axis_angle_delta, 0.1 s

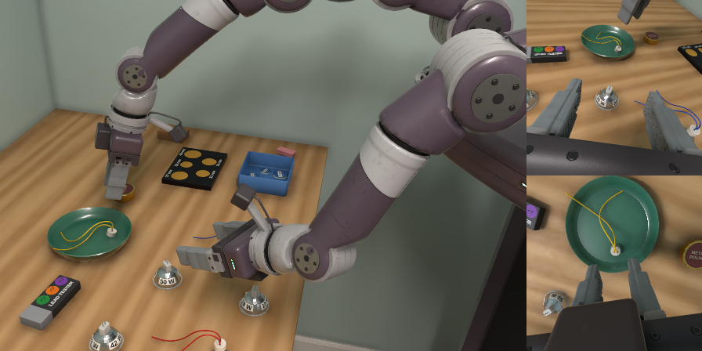R 609 -403 114, 25 -5 -97, -18 -98 0, 32. L 525 -177 127, 39 -82 -42, -91 -42 -1, 70. Camera 767 422 654, -42 -74 -53, -89 45 6

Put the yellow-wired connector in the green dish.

right position: -0.4 0.1 2.3; rotation: 0.30 0.95 0.05 0.5
left position: 0.0 0.0 0.0
